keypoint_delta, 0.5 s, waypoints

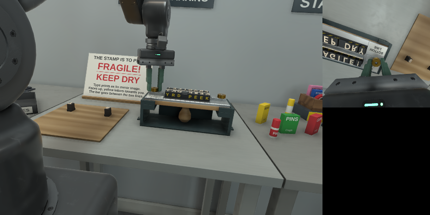R -14 140 648, 0 100 0, -96 0 -28, 24. Base. Camera 251, 2 31 95, 100 -6 0

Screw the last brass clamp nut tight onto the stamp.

R500501500517500489483500511 B500499500
